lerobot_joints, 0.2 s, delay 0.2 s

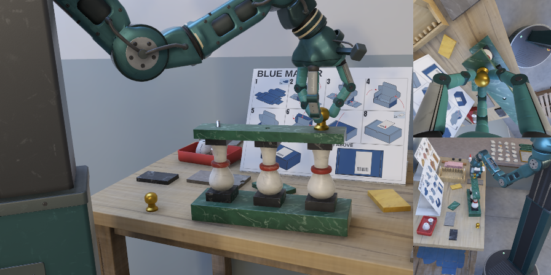R joints 88 33 84 -6 -74 -167, 97 -549 232, 4 -6 -100, 17 98 -5, 26, tips 0 -22 151, 19 11 151, -17 10 152. Torso joints 825. Base. Camera -714 -151 428, 95 -20 -25, -22 -97 -6
{"j1.pos": 87.6, "j2.pos": 33.1, "j3.pos": 83.6, "j4.pos": -6.3, "j5.pos": -74.0, "j6.pos": -167.3, "grip.pos": 18, "thumb_x.pos": 0.0, "thumb_y.pos": -22.1, "thumb_z.pos": 150.7, "index_x.pos": 18.8, "index_y.pos": 10.8, "index_z.pos": 151.5, "middle_x.pos": -17.4, "middle_y.pos": 10.1, "middle_z.pos": 151.6, "t1.pos": 824.6, "forward.pos": 0.0, "left.pos": 0.0, "turn_left.pos": 0.0}

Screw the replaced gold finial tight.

{"j1.pos": 81.2, "j2.pos": 39.4, "j3.pos": 71.5, "j4.pos": -36.5, "j5.pos": -88.4, "j6.pos": -120.0, "grip.pos": 7, "thumb_x.pos": 0.0, "thumb_y.pos": -12.7, "thumb_z.pos": 147.2, "index_x.pos": 4.3, "index_y.pos": 2.1, "index_z.pos": 143.8, "middle_x.pos": -2.4, "middle_y.pos": 1.6, "middle_z.pos": 144.0, "t1.pos": 824.6, "forward.pos": 0.3, "left.pos": 0.0, "turn_left.pos": 0.0}
